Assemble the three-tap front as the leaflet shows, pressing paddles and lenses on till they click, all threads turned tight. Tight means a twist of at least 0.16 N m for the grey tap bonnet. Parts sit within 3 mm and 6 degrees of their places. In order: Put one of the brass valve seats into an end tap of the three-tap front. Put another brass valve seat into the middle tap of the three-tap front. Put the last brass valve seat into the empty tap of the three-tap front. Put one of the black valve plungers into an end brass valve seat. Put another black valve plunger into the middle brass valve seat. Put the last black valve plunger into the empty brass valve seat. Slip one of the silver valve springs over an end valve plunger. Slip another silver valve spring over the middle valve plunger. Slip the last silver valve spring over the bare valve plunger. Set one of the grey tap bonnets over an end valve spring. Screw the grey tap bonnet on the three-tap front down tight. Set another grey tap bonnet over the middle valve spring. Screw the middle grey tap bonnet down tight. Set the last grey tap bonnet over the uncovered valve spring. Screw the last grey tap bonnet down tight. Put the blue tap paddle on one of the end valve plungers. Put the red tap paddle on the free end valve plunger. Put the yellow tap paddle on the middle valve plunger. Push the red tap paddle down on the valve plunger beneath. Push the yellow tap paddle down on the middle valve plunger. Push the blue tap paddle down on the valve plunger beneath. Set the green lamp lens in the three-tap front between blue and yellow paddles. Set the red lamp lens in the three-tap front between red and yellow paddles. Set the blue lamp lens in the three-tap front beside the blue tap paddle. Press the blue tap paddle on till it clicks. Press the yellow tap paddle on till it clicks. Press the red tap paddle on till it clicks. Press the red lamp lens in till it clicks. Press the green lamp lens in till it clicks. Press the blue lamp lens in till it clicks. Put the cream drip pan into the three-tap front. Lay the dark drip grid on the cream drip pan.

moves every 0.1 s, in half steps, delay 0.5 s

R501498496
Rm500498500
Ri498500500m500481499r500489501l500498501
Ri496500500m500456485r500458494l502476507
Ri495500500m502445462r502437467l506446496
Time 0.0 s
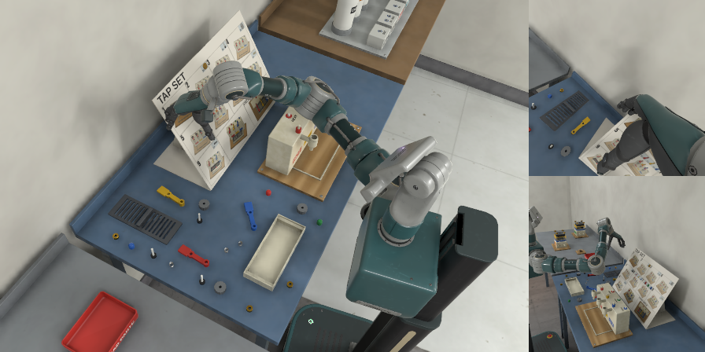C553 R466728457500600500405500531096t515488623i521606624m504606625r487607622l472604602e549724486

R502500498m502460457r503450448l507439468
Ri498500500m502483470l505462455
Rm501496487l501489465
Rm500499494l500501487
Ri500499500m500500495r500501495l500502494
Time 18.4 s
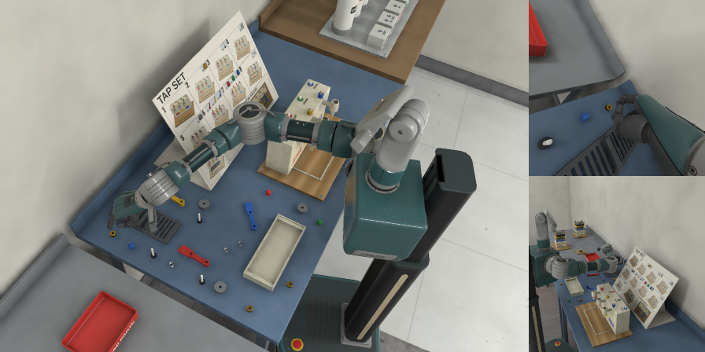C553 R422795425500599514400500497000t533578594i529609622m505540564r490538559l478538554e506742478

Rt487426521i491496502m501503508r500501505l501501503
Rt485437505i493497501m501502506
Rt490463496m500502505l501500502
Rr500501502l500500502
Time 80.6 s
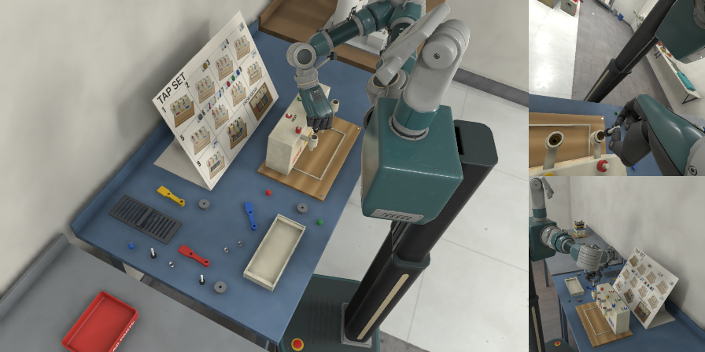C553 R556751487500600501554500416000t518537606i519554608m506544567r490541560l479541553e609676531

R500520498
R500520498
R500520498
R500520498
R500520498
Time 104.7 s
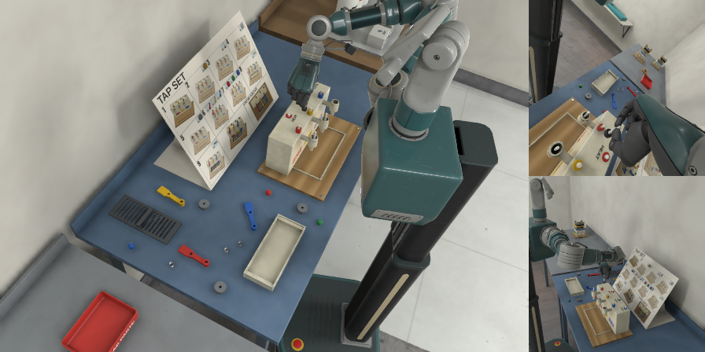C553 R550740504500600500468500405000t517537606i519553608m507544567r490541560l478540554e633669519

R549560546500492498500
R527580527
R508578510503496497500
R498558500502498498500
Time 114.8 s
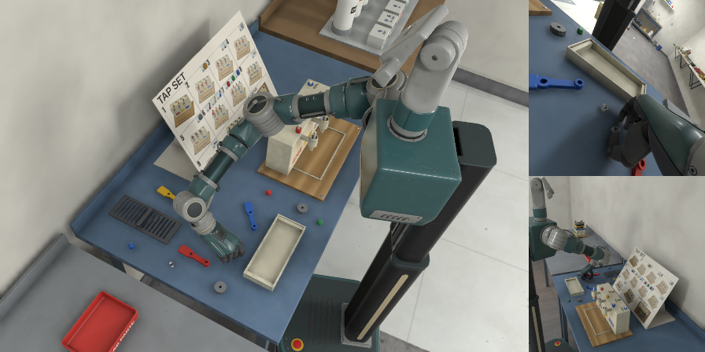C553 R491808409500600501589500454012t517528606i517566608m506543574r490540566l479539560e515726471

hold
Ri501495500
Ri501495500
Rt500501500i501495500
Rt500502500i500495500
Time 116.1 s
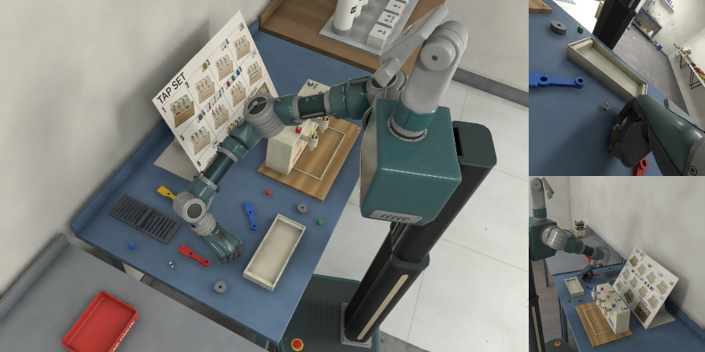C553 R491809409500600501589500454003t517533606i518558608m506543573r490540566l479539559e515726471

R502498498
R504490501e497488505
R509478506
R520464521
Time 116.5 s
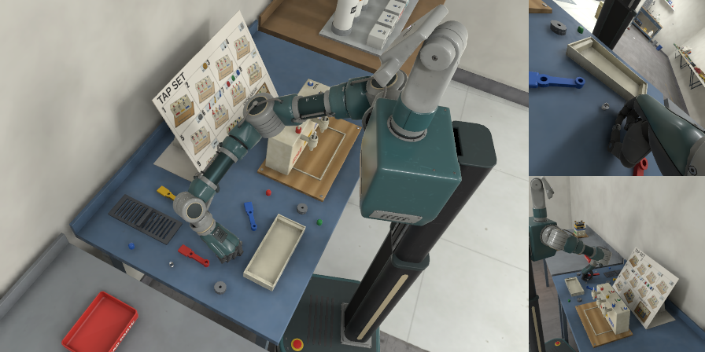C553 R491809409500600501589500454001t518534606i518557608m506543569r490540561l479540556e515726471

R534454539
R548448558m500501500r499501499l500501499
R556448568
R561452573e538464593
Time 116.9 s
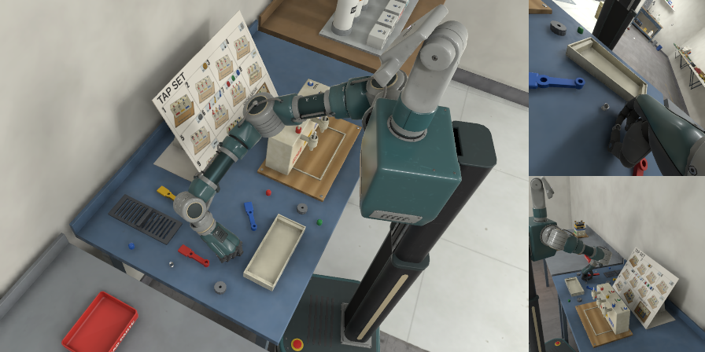C553 R491808409500600501589500454001t518534606i518557608m506543567r490541560l479540554e515726471

R563454574e544462588
R563452574500506498500e556464589
R563452574500514498500e568466589
R563452574500520498500e579462588
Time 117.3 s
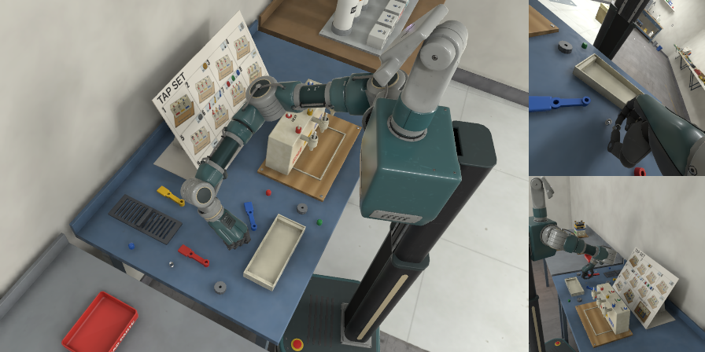C553 R497799417500600501589501454001t518534606i518557608m506544566r490541560l479540554e518721485

R563454574500522498500e586460581
R564454572500522498500e594456575
R564452572500522500500
R561452573500524500500
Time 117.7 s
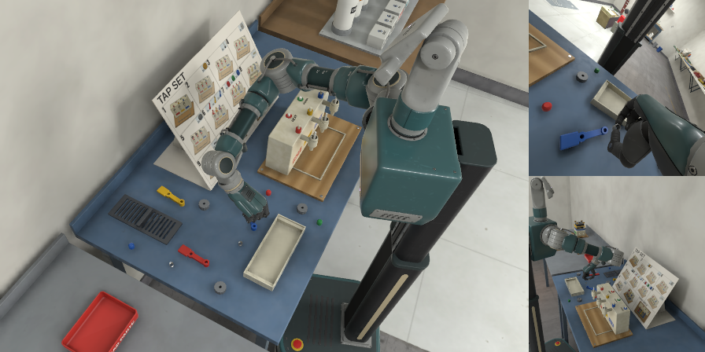C553 R511789433499600501588501452002t518534606i518557608m506544566r490542559l478541553e528713504

R563454574500524498500
R563454574500524498500
R563452574500522498500t499502499i501496497
R561452573500522500500
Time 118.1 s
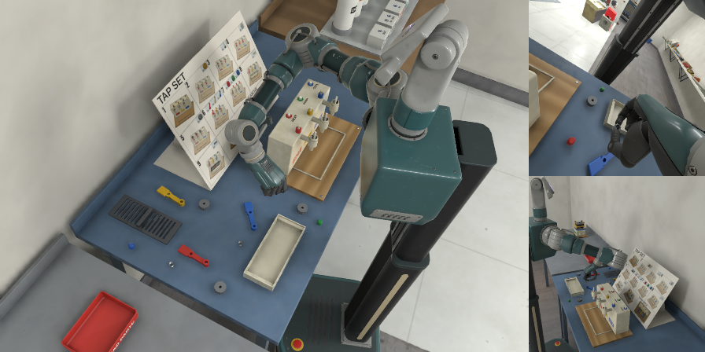C553 R526777451500600500578500438002t518534606i518557608m506544566r490542559l478541553e552702526

R562454571500520500500
R557460564500516498500
R547468554500512498500
R532480540502508498500
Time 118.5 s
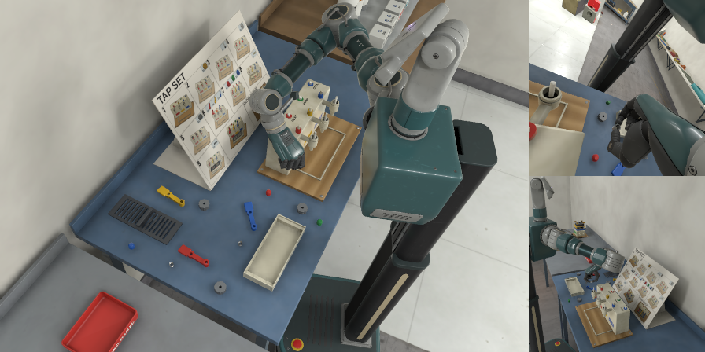C553 R539767467500600500566500425002t518534606i518557608m506544566r490542559l478541553e579691534

R521492525
R512498511
hold
hold
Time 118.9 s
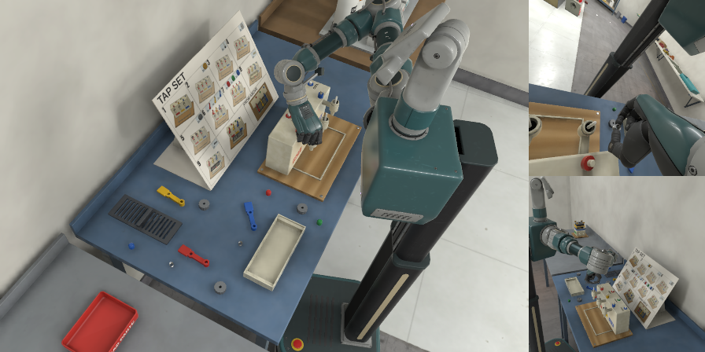C553 R550759481500600500556500417002t517534606i519557608m506544566r490542559l478541553e599683534

hold
hold
hold
R498500498
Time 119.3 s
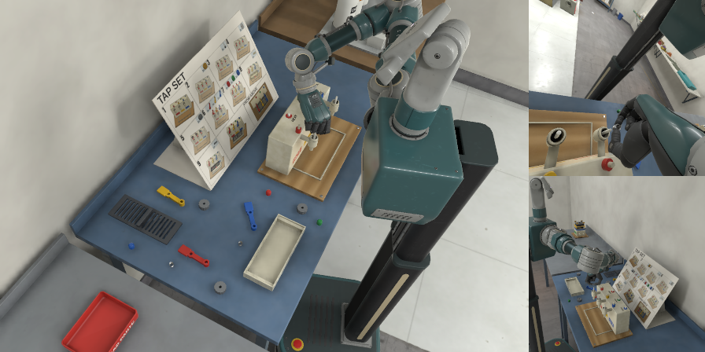C553 R555756487500600500553500415002t517534606i519557608m506544566r490542559l478541553e608679532

hold
hold
hold
R500504498
R500508498
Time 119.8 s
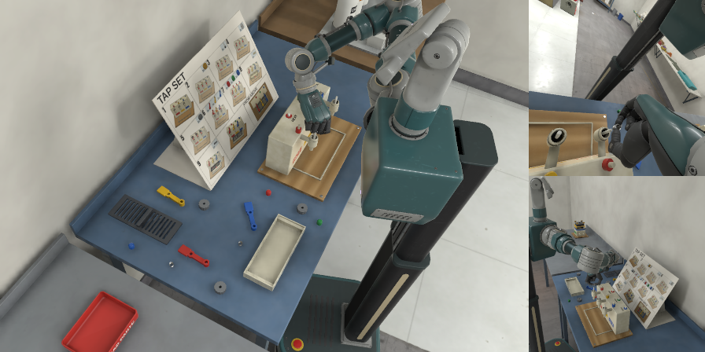C553 R555756487501600501553500415002t517534606i519557608m506544566r490542559l478541553e608679532

R500510498
R501508496
R503508497
R503508497
R502506498
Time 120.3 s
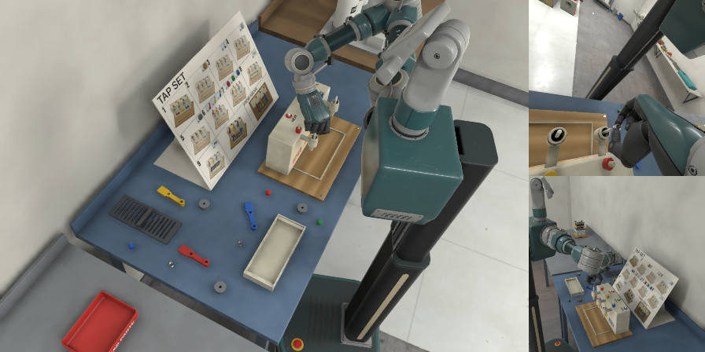C553 R555757487501600501553500415002t517534606i519557608m506544566r490542559l478541553e608679532

hold
R500502498
R501502496
hold
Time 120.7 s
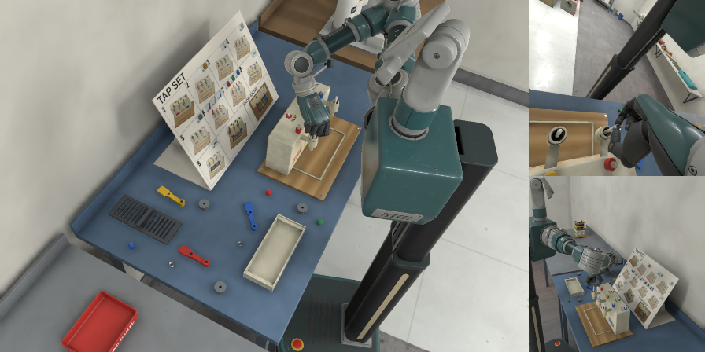C553 R555759487501600501553500415002t517534606i519557608m506544566r490542559l478541553e607680532

R499500496
R498500498
R498500500
R500500500
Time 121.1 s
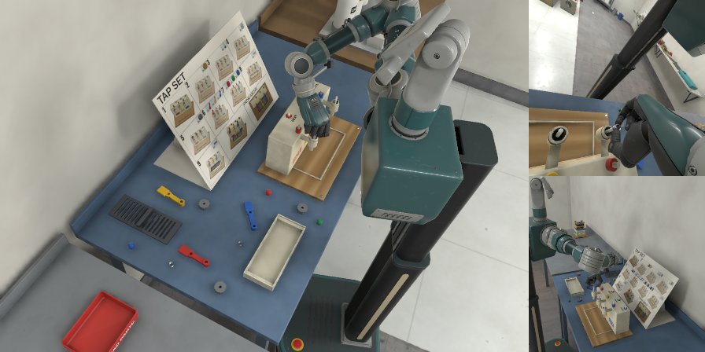C553 R555760487501600501553500415002t517534606i519557608m506544566r490542559l478541553e607680532

R502500498
R502502498
R503504497
R501508496
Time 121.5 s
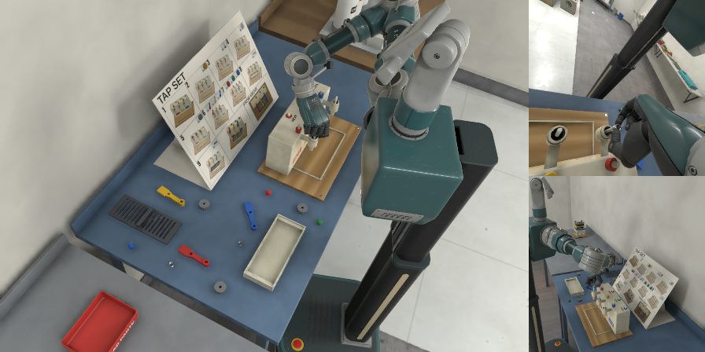C553 R555760487501600501553500415002t517534606i519557608m506544566r490542559l478541553e606680532

R501512496
R500516498
R500518498
R500516498
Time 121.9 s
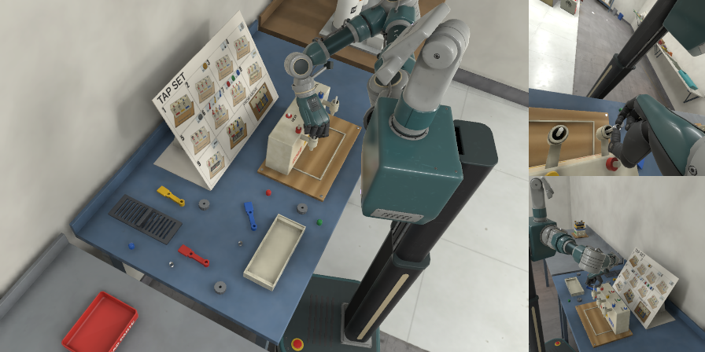C553 R555761487500600501553500415002t517534606i519557608m506544566r490542559l478541553e606680532

R502512498t500501500i501497499
Ri500499500
R501502496t500499500i500501500
hold
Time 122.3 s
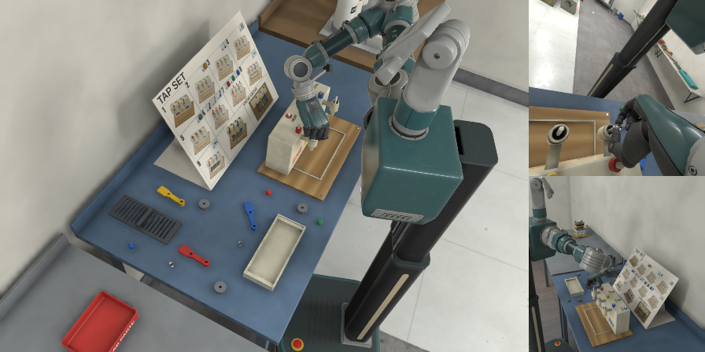C553 R555764487501600501553500415002t517534606i519557608m506544566r490542559l478541553e605681533

Rt500498499i500502499
Rt500497500i500502499
Rt500495500i499504500
Rt500497500i499505500m500499503r500500502l500500502
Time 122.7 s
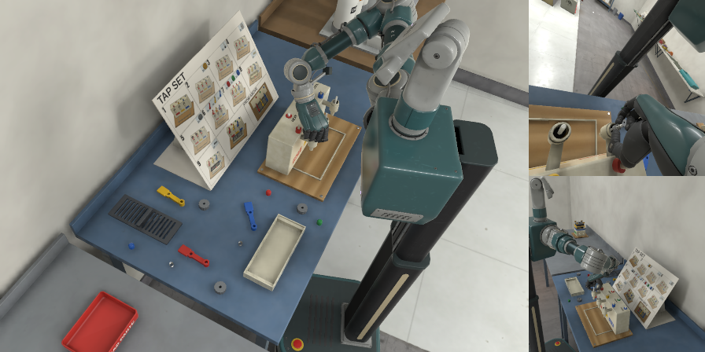C553 R555766487501600501553500415003t517533606i519558608m506544566r490542559l478541553e604681533

Rt500499500m500499505r500500503
Rm500500505r500501503
Rm500500504r500500502l500500502
Rr500500502
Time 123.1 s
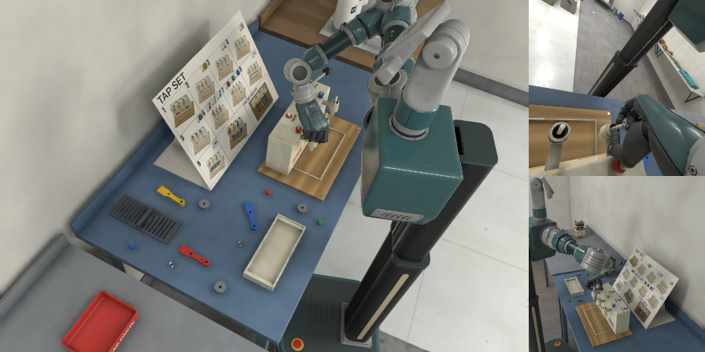C553 R555766487501600501553500415008t517530606i518561607m506544566r490542559l478541553e604681533

Rm500500502r500500502l500500502
Rr500500502
hold
R500496498t500499500i500501500r500499501l501500501
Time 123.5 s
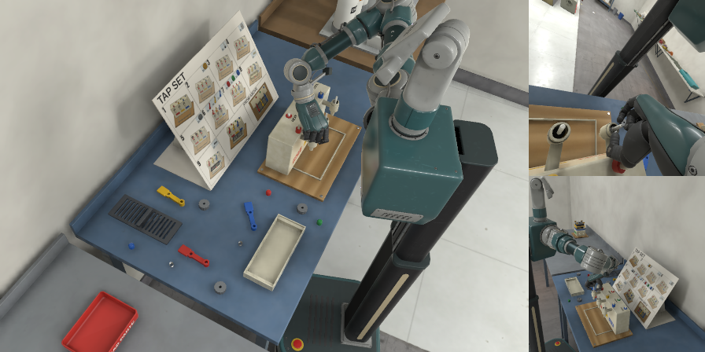C553 R555766487501600501553500415010t517529606i518565607m506544571r490542562l478541555e604681533

R499484496
R494472488500498500500r500499501l501499501
R478472468500494500500
R461482444500490500500r500499501
R447504426500488500500l500499501
R442526419500486500500
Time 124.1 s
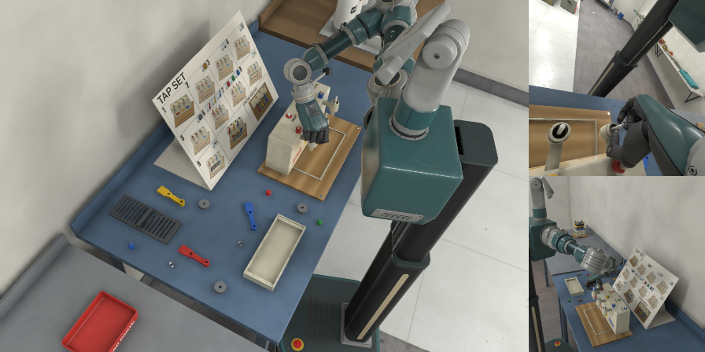C553 R555766487501600501553500415011t517529606i518565607m506543574r490542565l478541558e604681533

R441538417500484500500e374546496
R441538417500482500500e372544485
R440538419500482502500
R445540416500482502500
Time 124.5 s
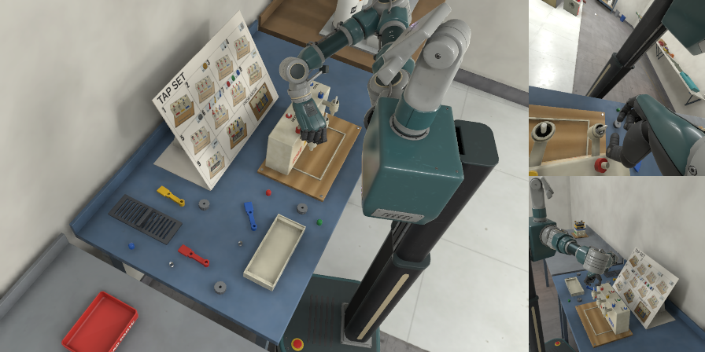C553 R551761481500600501557500418012t517528606i518566608m506543574r490540566l479540559e599683534

R445540418500482502500
R443538417500482500500
R443538417500482500500
R443540417500482502500e408536428
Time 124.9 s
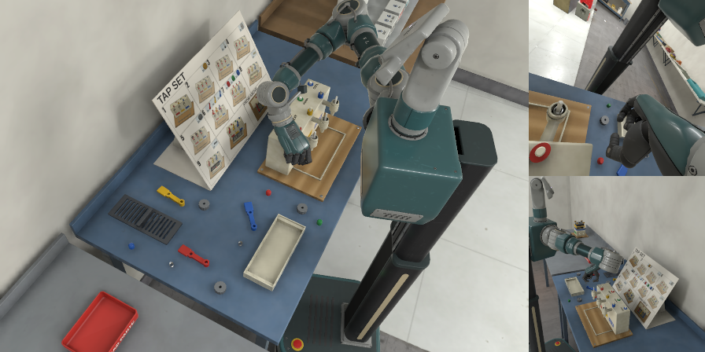C553 R536768462501600501567500426012t517528606i518566608m506543574r490540566l478539560e565696531

R443540417500482502500e415532421
R443538417500484502500e423532415
R445540418500484502500e432534411
R446544422500484502500e443532409
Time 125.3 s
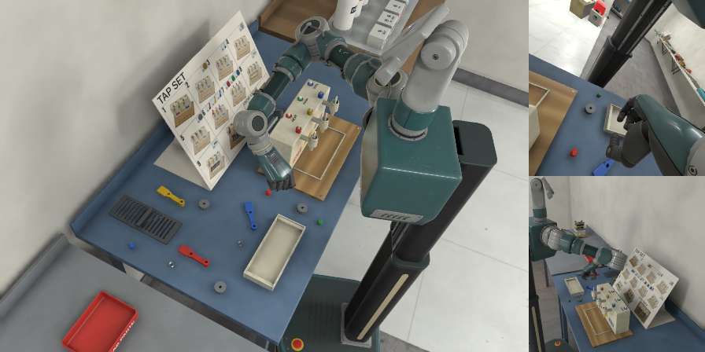C553 R525776447501600501575500434012t517528606i518566608m506543574r490540566l478539560e547704523

R455548435500486502500e457532417
R466548449500490502500e472528432
R482540471
R493528486
